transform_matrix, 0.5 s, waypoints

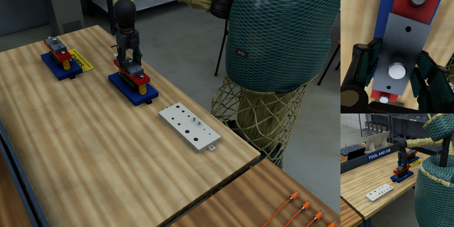R 574 -296 952, 0 0 -100, -100 7 0, 56. Base. Camera 1162 624 1632, -50 -56 -67, -75 66 1
matrix: -0.074 -0.997 -0.004 0.574 -0.997 0.074 -0.001 -0.296 0.001 0.004 -1.000 0.952; gripper: 0.056
base: 0.000 0.000 0.000

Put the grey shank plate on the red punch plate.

matrix: -0.074 -0.997 -0.003 0.574 -0.997 0.074 -0.001 -0.296 0.001 0.003 -1.000 0.950; gripper: 0.071
